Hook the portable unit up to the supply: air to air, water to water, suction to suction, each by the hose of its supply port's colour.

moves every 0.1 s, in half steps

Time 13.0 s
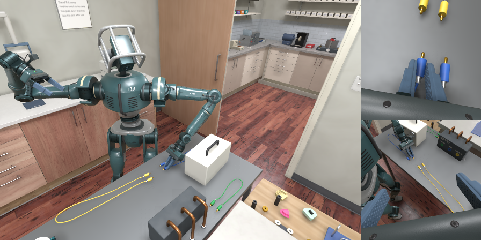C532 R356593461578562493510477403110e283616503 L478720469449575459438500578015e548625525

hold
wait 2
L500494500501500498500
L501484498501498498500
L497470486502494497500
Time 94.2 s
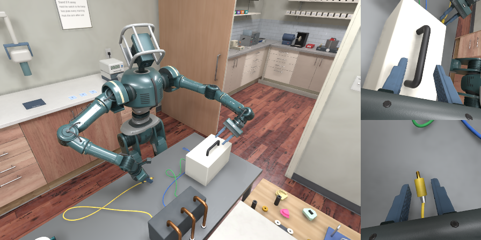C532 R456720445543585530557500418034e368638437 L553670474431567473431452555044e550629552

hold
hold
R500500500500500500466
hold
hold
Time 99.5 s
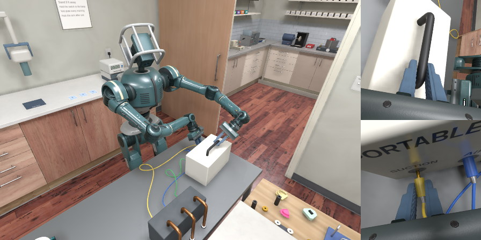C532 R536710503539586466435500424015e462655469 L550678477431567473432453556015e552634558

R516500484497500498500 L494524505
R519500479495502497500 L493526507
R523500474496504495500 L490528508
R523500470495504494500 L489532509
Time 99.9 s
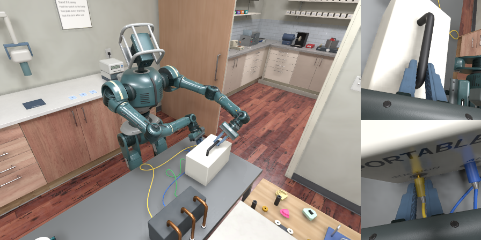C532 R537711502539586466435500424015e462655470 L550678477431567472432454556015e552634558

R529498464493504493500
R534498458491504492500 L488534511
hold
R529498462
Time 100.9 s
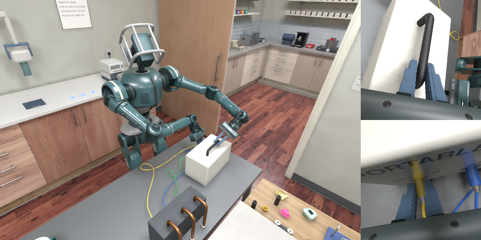C532 R538711501539586466435500424015e462655469 L550678477432567470431455557015e553634559

L500500500
R499502502
hold
R497500501498500499509 L500498500500500500509
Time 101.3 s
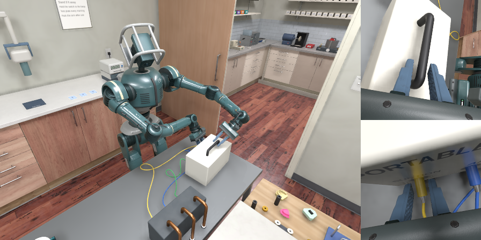C532 R538711501539586466434500425026e462655470 L550678477432567471431455557025e553634560

R496496502 L503494499
R494488505 L505488496
R486472510502498501500 L512474494498500499500
R481456514501496503500 L518462495495500497500
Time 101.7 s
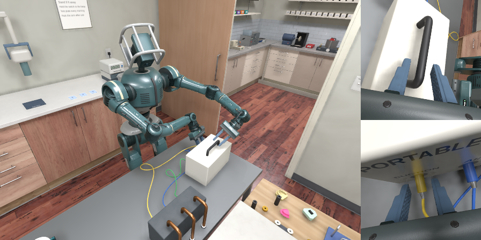C532 R536708503539586466435500424035e462654469 L551675476432567470431455557034e552633558

R479438512501496503500 L527454504488498489500
R481426516499494502500 L533454516480498484500
R492414512495492497500 L541452526472498478500
R503408507493490493500e519430484 L544454531469498474500
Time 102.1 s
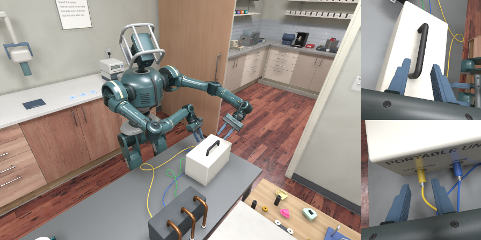C532 R533692506541585467438499421035e464648466 L558665479440569460426472561034e556629568

R516408494491490489500e515424481 L544454531471498472500e519478579
R527414482488490482500e507440483 L538458526475500473500
R532424471488492479500 L526470518482500480500
R533436467489492480500 L518480510491500489500
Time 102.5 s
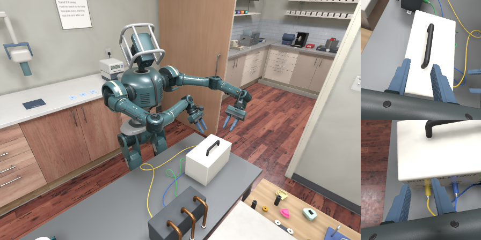C532 R538673503553577464444499417035e466634462 L566656485454571447423497564034e559625581

R527456472493496485500 L509492504496500495500
R516474480494498491500
R507488490
hold
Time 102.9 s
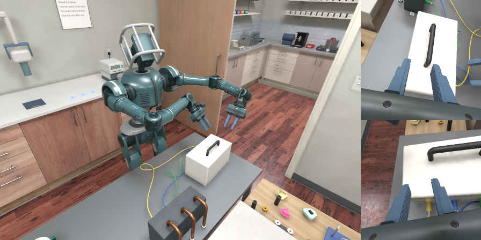C532 R542667498559571462446500416035e465631459 L567655485455571445423501564034e559624582

hold
R500502500
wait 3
R500502500
hold
hold
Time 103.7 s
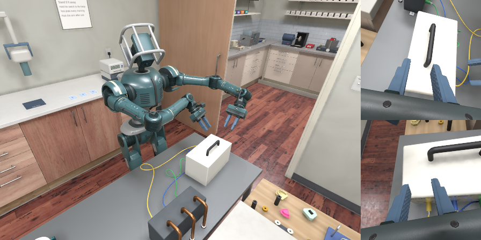C532 R542667498559571462446500416035e465631460 L567655485455571446423500564034e559624582

hold
hold
hold
hold
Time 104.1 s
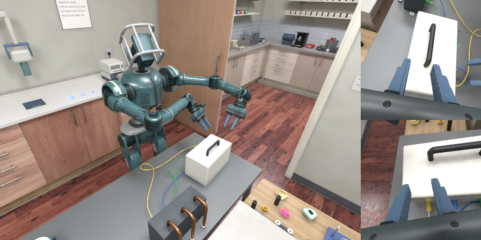C532 R542667498559571462446500416035e465631460 L567655485455571446423500564034e559624582

hold
hold
hold
hold
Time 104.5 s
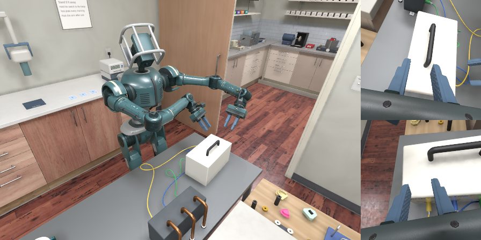C532 R542667498559571462446500416035e465631460 L567655485455571446423500564034e559624582

done
